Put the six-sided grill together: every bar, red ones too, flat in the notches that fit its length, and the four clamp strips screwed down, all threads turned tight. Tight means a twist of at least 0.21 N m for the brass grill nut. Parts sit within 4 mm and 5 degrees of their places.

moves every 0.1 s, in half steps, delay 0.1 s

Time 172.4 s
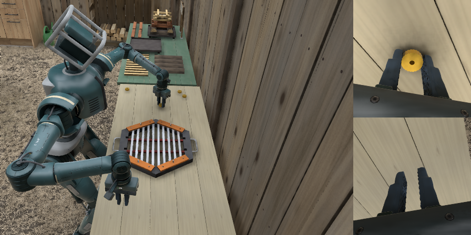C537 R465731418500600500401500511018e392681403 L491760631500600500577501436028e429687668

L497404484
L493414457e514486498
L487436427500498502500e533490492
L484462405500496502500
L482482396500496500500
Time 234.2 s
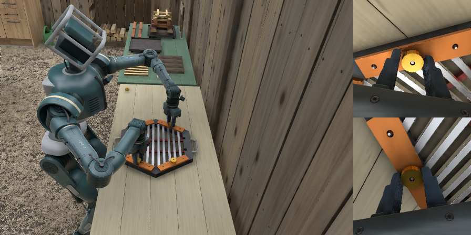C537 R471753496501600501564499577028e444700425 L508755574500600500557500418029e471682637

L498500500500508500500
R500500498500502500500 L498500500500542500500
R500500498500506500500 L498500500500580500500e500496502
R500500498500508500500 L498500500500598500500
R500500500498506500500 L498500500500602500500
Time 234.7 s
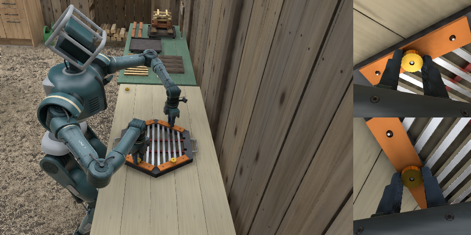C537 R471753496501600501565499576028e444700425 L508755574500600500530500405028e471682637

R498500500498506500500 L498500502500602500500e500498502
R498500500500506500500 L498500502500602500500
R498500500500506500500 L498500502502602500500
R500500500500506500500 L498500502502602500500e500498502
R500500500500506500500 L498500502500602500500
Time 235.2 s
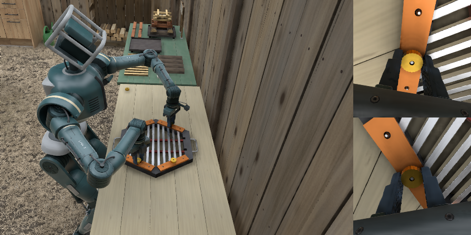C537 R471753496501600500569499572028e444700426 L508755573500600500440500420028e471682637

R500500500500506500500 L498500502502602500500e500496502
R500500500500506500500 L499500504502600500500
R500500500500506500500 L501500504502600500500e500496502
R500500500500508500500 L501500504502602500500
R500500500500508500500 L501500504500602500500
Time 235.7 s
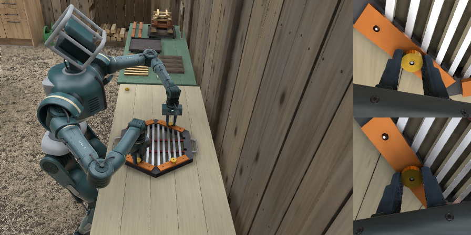C537 R471753496501600500573499569028e444700426 L508755573500600500400500502028e471681636

R500500500500506500500 L501500504500602500500e500496502
R500500500500504500500 L501500504502602498500
R500500500500506500500 L501500504502600498500
R500500500500506500500e500500498 L502500502500596500500e500496500
R500500500500504500500e500502498 L502500502500580500500
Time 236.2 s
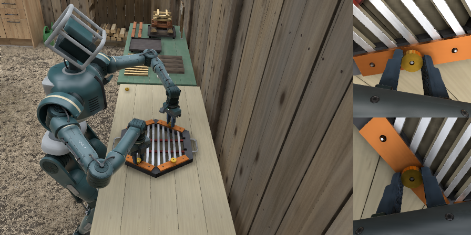C537 R471753496501600500576499565028e444700426 L508755573500600501444499583028e471681636

R500500500500504500500 L502500502500560498500
R500500500500504500500 L502500502500542498500
L500500502500526500500
L498500502500514500500
hold
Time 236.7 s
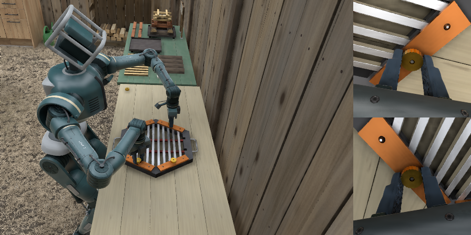C537 R471753496501600500578499563027e444700426 L508755574500600500492500600028e471681637

hold
R500500500500516500500 L498500502502518502500
R500500500500532500500 L498500502502538502500
R500500500500534500500 L500500502500540500500
R500500500500526500500 L500500502500532500500e500494498
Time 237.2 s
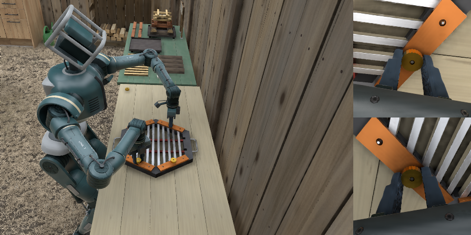C537 R471753496501600500584499554028e444701426 L508755574500600501508499600028e471681636

R500500500500516500500 L500500502500520500500
hold
hold
R500500500500502500510 L500500502500502500510
R500500500500502500509
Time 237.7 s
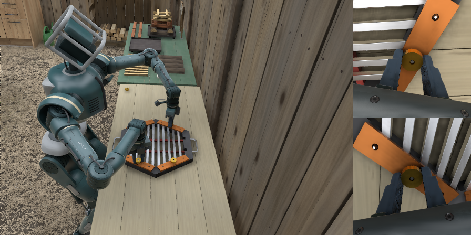C537 R471753496501600500590499543028e444701426 L508755574500600500522500598028e471680636

hold
hold
R500496500 L500496500
R500476500 L498474500
R499450496 L495450505500498500500
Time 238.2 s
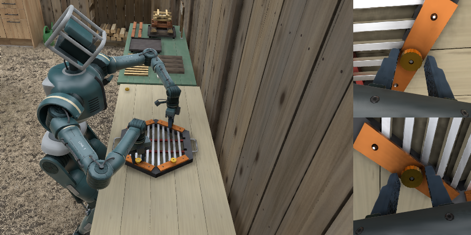C537 R471753496501600500590499543037e444701426 L508755574500600500523500597038e471680637

R497428480 L482434525500486500500
R495416460 L468432548500470500510
R493428436 L453448569500452500500
R489450415 L445470582500440500500e427486573
R489472400 L442486587500436500500
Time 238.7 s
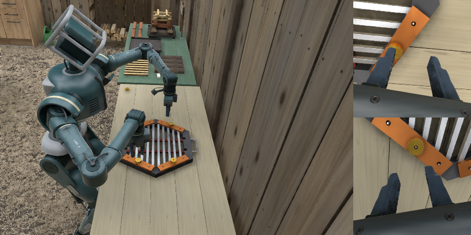C537 R470735488501600500591498542037e439693419 L502739584500600500501500600048e462675647

R488486396e406476447 L440496587500436502500
R488494396e405476457 L440502587500436502500
R488498396 L440504587500436502500
R488502395 L438504588500436502500
R488502395500500502500 L438504588502436500500
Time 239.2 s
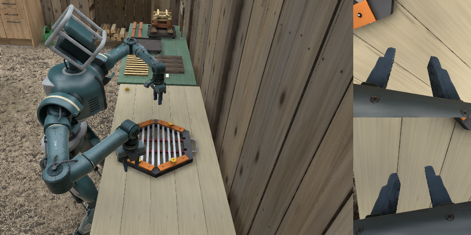C537 R467731459501600500590499543037e414686406 L485738608500600500443500582048e437677666

R488500395 L438504586500436500500
R488500396 L437504584500436502500
R490500404 L437504584500436502500
R491500412498500500500 L436506586500436500500e383532492
R492500428 L435506584500436500500e385532483
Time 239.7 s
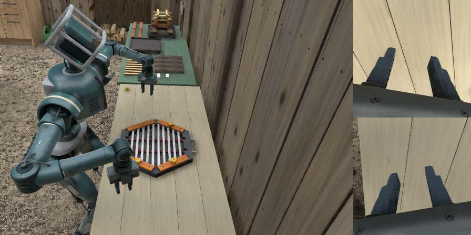C537 R464731431500600501590500543037e394682403 L467738631500600500406500534048e404685672

R495500448 L435506582500436502500e392530476
R497500472 L433506584500436502500
L433508584500436502500
L433508583500436500500
L433506581500436500500e426514460
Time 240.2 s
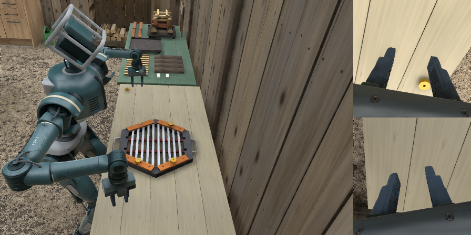C537 R462731419500600500590500543037e389681403 L449740655500600500404500473048e374692664

L436506576500440502500
L443508569500446502500e455484473
L455506556502458500500e466474479
L466504540502470500500e479488485
L483502521500484500500
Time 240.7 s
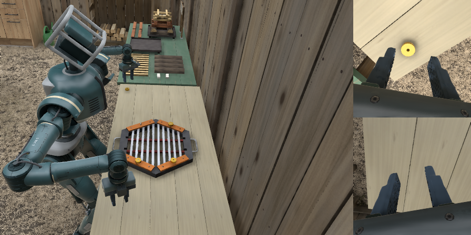C537 R462731419500600500590500543037e389681403 L432742674500600500431500428048e359691655

hold
hold
hold
hold
L498526500500500502495
L498552502
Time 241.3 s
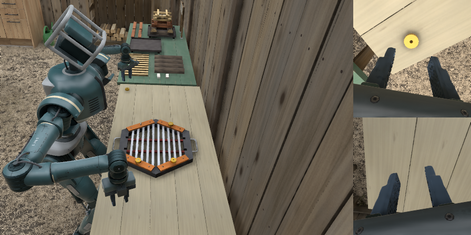C537 R462731419500600500590500543037e389681403 L430742677500600500436500423048e358691655

L499568504e504516499
L501570504e504518499
L500558502e504510501
L500540500e504508501
L500526498e505500503
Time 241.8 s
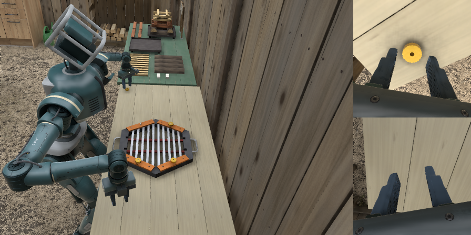C537 R462731419500600500590500543037e389681403 L430759678499600500436500423043e359694655

L500518500e503492504
hold
L500502500
hold
hold
L500500500500500500460
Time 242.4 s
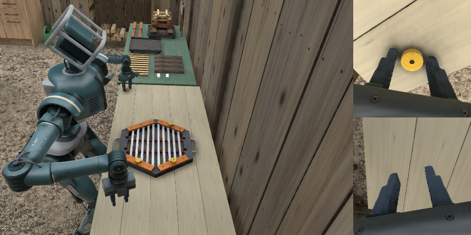C537 R462731419500600500590500543037e389681403 L429763677499600500436500423043e359693655

L500500500500500500460
L500500500500500500462
hold
R502500502500496500504 L500496500
R511502514500478500500 L500474500
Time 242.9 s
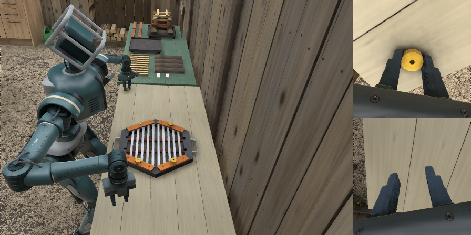C537 R462731419500600500590500543037e389681403 L429763677499600500436500423028e359693655

R519502529500456500500 L500446498
R528504544500432500500 L505420495e498484500
R536504557500414500500 L514406489500498502500e505484507
R539504562502408500500 L540418471500488502500e526488522
R539506562502408500500 L563440451500476500500e550494534
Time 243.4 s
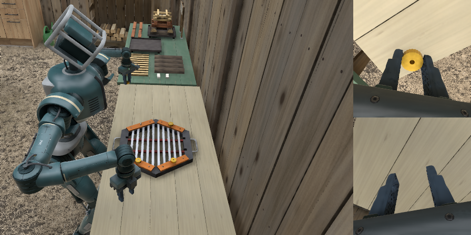C537 R468732428500600500559501580041e398684403 L431747676499600501437500422028e359690656

R539506560502406500500 L579464438500464500500e566496541
R539506560502406500500 L582482433500454500500e580494543
R539504560500406498500e559506514 L583492427498450500500e584494540
R539504560500408498500 L580496423498448498500e591490535
R539504562502408500500 L574498420500448498500e592486529
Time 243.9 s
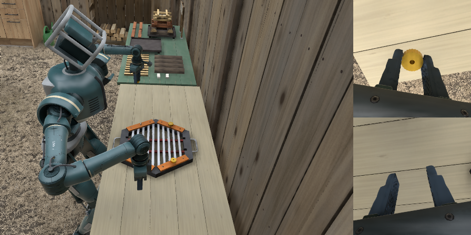C537 R479733445500600500475500597041e415687407 L452737660499600501468500405028e378688666

R539506560502406500500 L567500416500448500500e595490522
R539506560502406500500 L559500409498448500500
R537506563502406500500 L552500404498448498500
R539506560502406500500 L539500398500448498500
R538504558502408498500 L527500396500450500500
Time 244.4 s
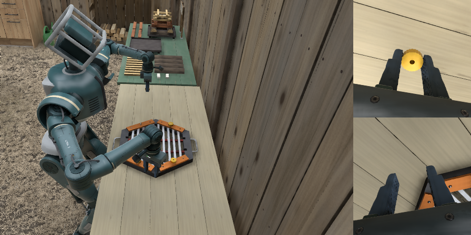C537 R490734462500600500409500541041e433690415 L470737635499600501516501401028e404684672

R539504560502408498500 L516500394498450500500
R539504562500406500500 L506500391498448500500
R539504562500406500500 L496500391498448500500
R537506561502406500500 L488500393500448500500
R537506561502406500500 L482500394500448498500e597480453
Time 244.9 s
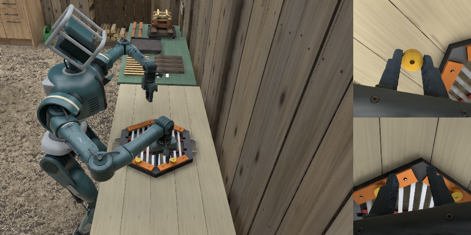C537 R500736479500600500411499455041e448691427 L474737606499600501559501420028e432680668

R539504560502408498500e543492551 L478502394498448498500e598480443
R536502557502414498500 L475500403498450500500
R533502551502420500500 L475500411498456500500
R527504540500436500500 L480500430500464500500
R519502529500454498500 L485500450500474500500
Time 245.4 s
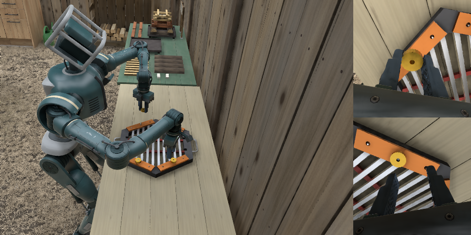C537 R510737495499600500474500403041e459690441 L468738578500600500589500454028e458676652

R509502517502474498500 L493500473498486500500
hold
R500500500500500500500 L500500500
hold
R500502500500496500500
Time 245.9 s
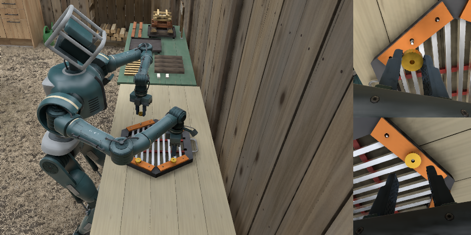C537 R513737499500600500496500400041e461689445 L466738571500600500594500465028e464676646

R502510498500472500500
R502522498500448500500
R502530498500440498500
R502534498500442498500 L500504500
R502532498500460500500 L500534500500508500500
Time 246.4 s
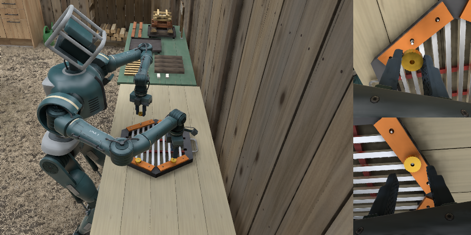C537 R513741499501600500528500404041e461691445 L466738571500600500594500465028e464676646

R500532500500480500500 L500564500500514500500
R500532500500492500500 L500560500500510500500e507522491
R500530500 L500540498500504500500e507514493
R500524500 L500524498
R500518500 L498518500
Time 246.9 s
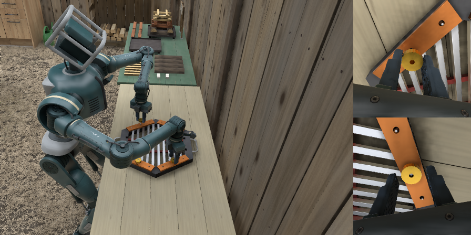C537 R514750499501600500547499412041e461694445 L466750571500600500591500459028e465681645

R500508500
L500502500
hold
hold
L500506500
R500500500500500500460 L500512500
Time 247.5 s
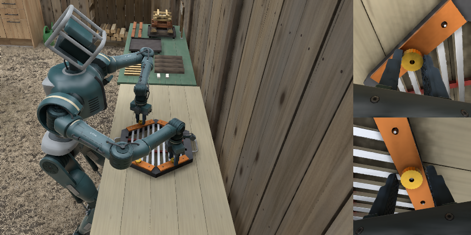C537 R513753499501600500547499412041e461695445 L466752571500600500591500458028e465683644

hold
hold
hold
R500500500500506500500 L500502502500508500500
R500500500500544500500 L500502502500544500500
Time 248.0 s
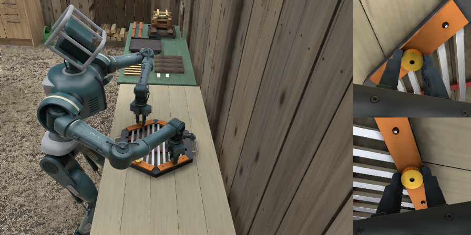C537 R513752499501600500547500412028e461695445 L465754570500600500591500458028e466683644

R500500500500582500500 L500502502500582500500
R502500500500600500500 L500502500500600500500e504488497
R502500500500604500500 L500502500500606500500
R500500500500604500500 L500502500500606500500
R500500500500604500500e500504500 L500502500500604500500e502490498
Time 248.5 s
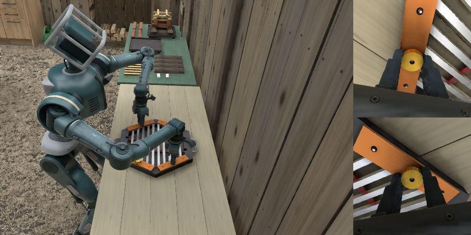C537 R513753499501600500478500403028e460697446 L465754570499600500541501409028e466681644

R500500500500604500500e498512500 L500502500500604500500
R502500500500604500500 L500502500500606500500
R502500500500604500500 L500504500500604500500e502492500
R502500500500604500500 L500504500500604500500
R500500500500604500500 L500502500500604500500e502488500
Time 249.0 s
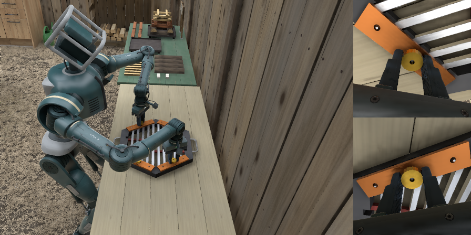C537 R513753499501600500406501465028e460700446 L465754571500600501447500415028e467679643

R500500500500604500500 L500502500498606500500
R502500500500604500500 L500504500500606500500
R502500500500604500500 L500504500500604500500e503490493
R502500500500604500500 L500502500500604500500
R502500500500604500500 L500502500500604500500
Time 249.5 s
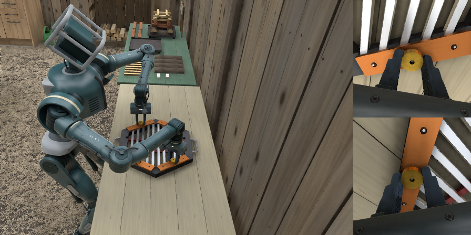C537 R513753499501600500419501559028e459702446 L466754571500600501400500499028e467676642

R502500500500604500500 L500502500500604500500e502490498
R502500500500604500500 L500502500500604500500
R502500500500604500500 L500504500500604500500
R502500500500604500500e495520507 L500504500500604500500e501490496
R502500500500604500500 L500504500500604500500
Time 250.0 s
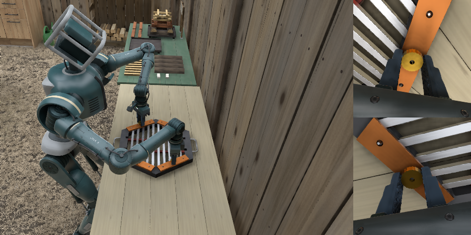C537 R513753499501600500504500600028e459706448 L466754571500600500444500583028e467674642

R502500500502604500500 L500502500500604500500
R502500500500604500500 L498504500500604500500
R502500500500604500500 L498504500500604500500e502488498
R502500500500604500500 L498504500500604500500
R502500500500604500500 L498504500500606500500
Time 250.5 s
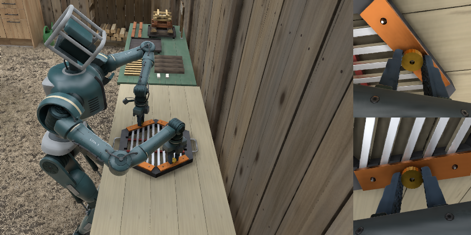C537 R513753499501600500586499552028e458710449 L466754571500600500538500593028e468671641

R502500500500604500500 L498504500500606500500
R502500500500598500500 L498504500500596500500e503488491
R502500500500560500500 L498502500500560502500
R502500500500520500500
R502500500500504500500
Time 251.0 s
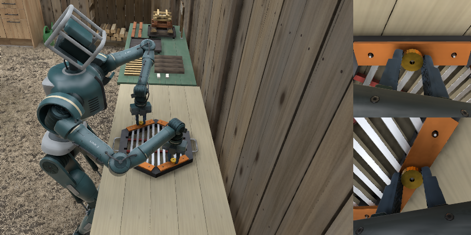C537 R513753499501600500595499470028e457714452 L466754571500600500595500532028e468668639

L500502500500500500500
hold
hold
L500500500500500500500
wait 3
R502500500500498500510 L500500500500500500510
R502500500500498500509 L500500500500500500509
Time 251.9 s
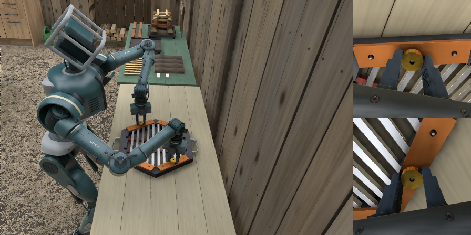C537 R513753499501600500595499468028e457714452 L466754571500600500595500530028e468668639

hold
hold
R498500500500496500500 L500500500500496500500
R498500500500464500500 L500502500500462500500
R500500500500420500500 L500502500500418500500
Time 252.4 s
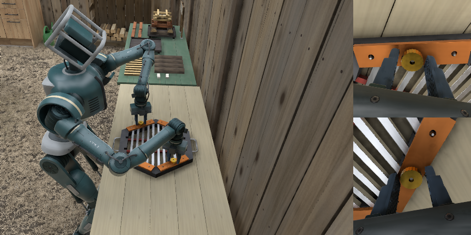C537 R514753499501600500595499469037e457714452 L466754571500600500595500531037e468668639

R500500500500398500500 L500502500500396500500
R500500500500394500500 L500500500500392502500e500506500
R500500500500392500500 L500500500500390500500
R500500500500392500500 L500500500500390500500
R500500500500394500500 L500500502500392500500
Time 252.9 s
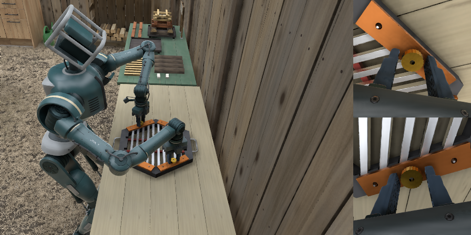C537 R514753499501600500583499556037e458710449 L466754570500600500533500595037e468671640

R500500500502392500500 L500500502500392500500e498506502
R500500500500392500500 L500500500500392500500
R500500500500392498500 L500500498500392500500
R500500500500392500500 L500500500500390500500
R500500500500394500500 L500500502500390500500e498508500
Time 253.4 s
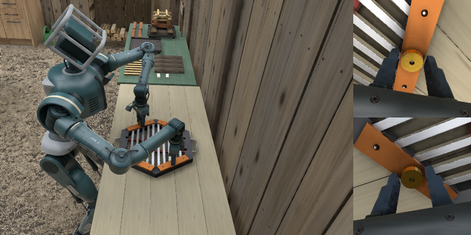C537 R513753499501600500496500600037e459705447 L466754571500600500436500577037e467674642

R500500500500392500500 L500500500500390500500
R500500498500392500500 L500498500500390500500
R500500500500392500500 L500500500500392502500e499508504
R500500500500392500500 L500500500500392502500
R500498500500394500500 L500500500500392500500
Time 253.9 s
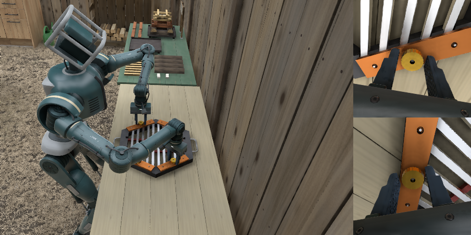C537 R513753499501600500413501548037e459701446 L466754571500600501401500484037e467676642

R500500500500394500500 L500500500500392500500e498510500
R500500500500392500500 L500500500500392500500
R500500500500392500500 L500500500500390500500
R500500500500392500500 L500500500500390500500e498508502
R500500500500392500500 L500500500500392500500
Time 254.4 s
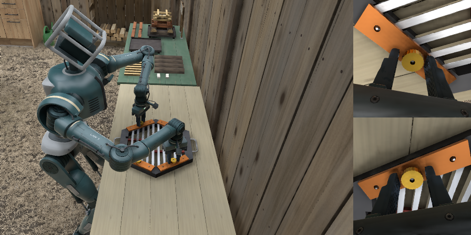C537 R513753499501600500413501451037e460698445 L466754571500600500464500407037e466680643

R500500500500392500500 L500500500500392500500
R500500500500394500500 L500500500500392500500e498506502
R500500500500394500500 L500500500500390500500
R500500500500396500500 L500498500500394500500
R500500500500428500500 L500500502500428500500
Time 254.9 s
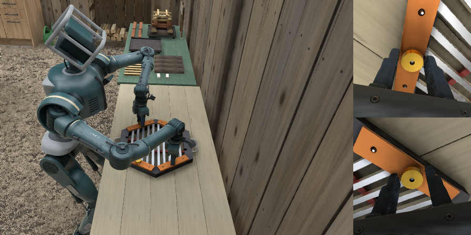C537 R513753499501600500496500400037e460696445 L466754571500600500562500421037e466682644

R500500500500470500500 L500500500500470500500
hold
R500500498500500500463 L500500500500502500463
hold
R500500500
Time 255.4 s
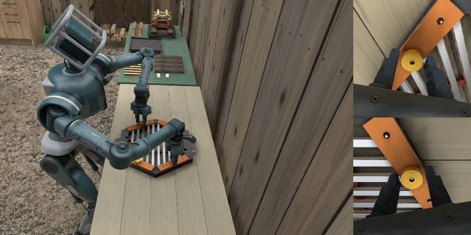C537 R513753499501600500529500404033e460695445 L466754571500600500583501445037e465683644

R502500498498502500500 L500500500500500500500
R502500498498504500500 L500500500500502500500
R502500498500538500500 L500500500500538500500e502490500
R502500498500582500500 L500500500500582500500
R502500498500606500500 L500500500500604500500
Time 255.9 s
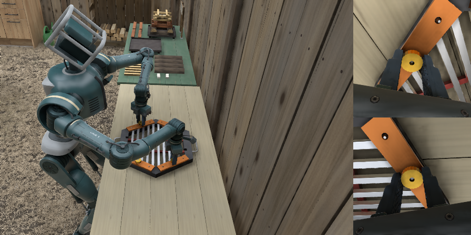C537 R513753499501600500517500402028e460695445 L466754571500600500576500435028e466682644

R502500498500610500500e498506498 L498500500500608500500e504488497
R502500498500612500500e498514502 L498500500500610500500
R502500498500612500500 L498500500500610500500
R502500498500612500500 L498500502500610500500
R502500498498612500500 L498500502500610500500e500490500
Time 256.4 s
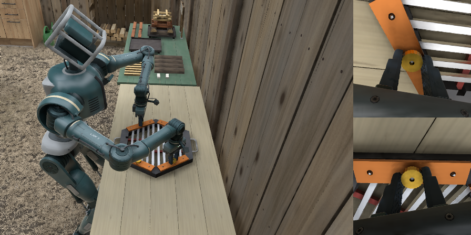C537 R513753499501600501426501433028e460698445 L466754570500600500486500401028e466679643

R502500498498612500500 L498500502500610500500
R502500498500612500500 L498500502500610500500
R502500498500610500500 L498500502502610500500e503486495
R502500498500610500500 L499500504502610500500
R502500498500612500500 L501500504502610500500
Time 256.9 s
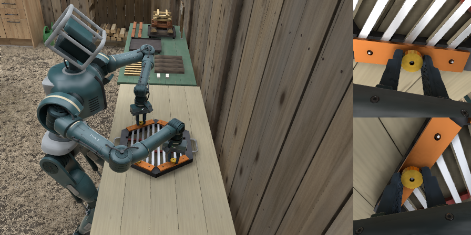C537 R513753499501600500405501530028e459701446 L466754570500600500407500463028e467677643

R500500498500612500500 L501500504502608500500e502490498
R500500498500612500500 L501500504502610500500
R500500498500612502500 L501500504502610498500e502484498
R500500498500612502500 L503500504500610498500
R500500498500612500500 L503500504502610498500
